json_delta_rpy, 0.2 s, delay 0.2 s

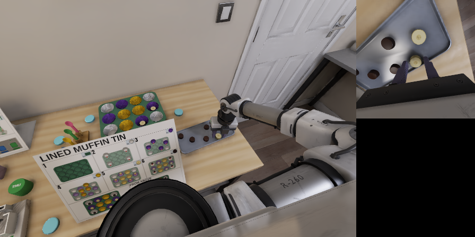R 569 -325 26, 0 -1 -100, -26 -97 1, 41. Base. Head -16 52. Camera 242 -21 668, 59 -17 -79, -28 -96 0

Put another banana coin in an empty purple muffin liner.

{"arm": {"grip": 0.24}}
